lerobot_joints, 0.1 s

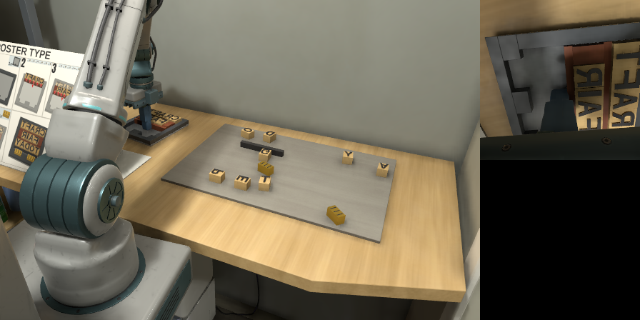R joints -3 42 25 91 -22 52 -38, 587 188 21, 0 -1 -100, 96 -27 0, 0. Torso joints 485. Base. Camera -306 -354 503, 83 24 -51, 28 -96 2
{"j1.pos": -2.8, "j2.pos": 42.0, "j3.pos": 25.0, "j4.pos": 91.3, "j5.pos": -21.6, "j6.pos": 51.9, "j7.pos": -38.5, "grip.pos": 0, "t1.pos": 484.7, "forward.pos": 0.0, "left.pos": 0.0, "turn_left.pos": 0.0}

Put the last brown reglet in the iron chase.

{"j1.pos": -2.8, "j2.pos": 41.9, "j3.pos": 25.0, "j4.pos": 91.2, "j5.pos": -21.6, "j6.pos": 52.0, "j7.pos": -38.4, "grip.pos": 0, "t1.pos": 484.7, "forward.pos": 0.0, "left.pos": -0.1, "turn_left.pos": 0.0}
